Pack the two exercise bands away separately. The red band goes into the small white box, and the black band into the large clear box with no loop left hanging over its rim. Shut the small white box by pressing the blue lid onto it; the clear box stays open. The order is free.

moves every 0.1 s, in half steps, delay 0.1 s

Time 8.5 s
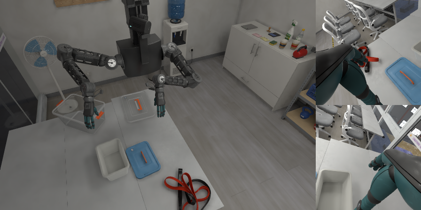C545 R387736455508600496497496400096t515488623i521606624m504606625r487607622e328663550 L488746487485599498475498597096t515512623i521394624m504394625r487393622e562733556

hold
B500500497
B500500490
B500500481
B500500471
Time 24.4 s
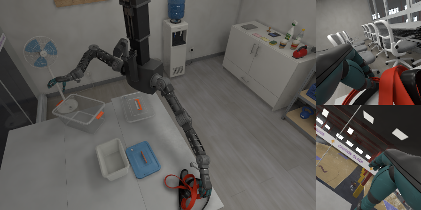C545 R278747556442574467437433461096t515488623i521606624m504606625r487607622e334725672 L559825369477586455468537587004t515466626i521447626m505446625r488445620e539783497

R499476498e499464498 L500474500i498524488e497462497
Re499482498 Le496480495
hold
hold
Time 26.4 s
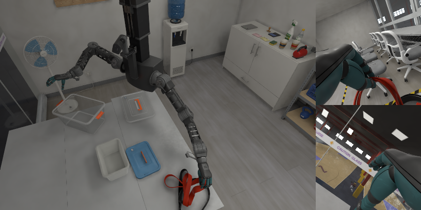C545 R277743556442574467437433461096t515488623i521606624m504606625r487607622e334718672 L557791370494586449469547583004t516466626i521447626m504446626r488445620e544779503

L488388503493492483500
R500500500 L487388505493494483500t504456478
L487390505492496486500
L489388504493496488500m500512494
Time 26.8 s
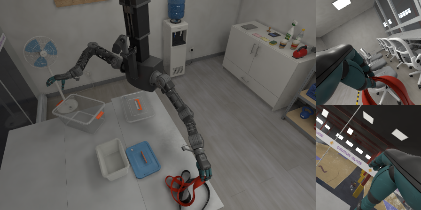C545 R277743556441574467437433461096t515488623i521606624m504606625r487607622e334718672 L554767371507583444471556578004t516465626i521446626m504446626r488445620e545776501

L491388504494496490500
L491386504494496491500
L489390504496498495500t504456478
L487390505495502498500
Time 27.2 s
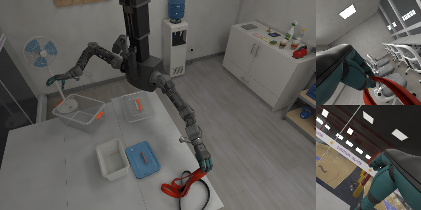C545 R277743556441574467437433461096t515488623i521606624m504606625r487607622e334718672 L552744371515579441473561574004t516465626i521446627m503447626r488445620e546769496

L482394509495504498500
L478398511497504497500i497526488
L471404514497506499500
L465410516497508499500e503454486
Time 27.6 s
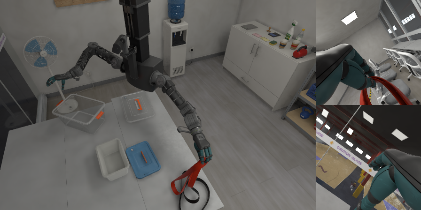C545 R277743556441574467437433461096t515488623i521606624m504606625r487607622e334718672 L548722373515577438476564573004t516465626i522446627m503447626r488445620e546758492

L456418520497510499500e502460488
L451424522499512498500
L441430526499514498500
L436434528499516496500
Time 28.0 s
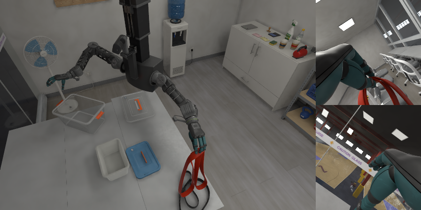C545 R277743556442574467436433461096t515488623i521606624m504606625r487607622e334718672 L538705378511576436482565574004t516466626i522446627m503447626r488445620e546749488

L427444532500518496500m502512494
L422448536501520497500
L416452538503522497500
L412456539502522495500t504455477
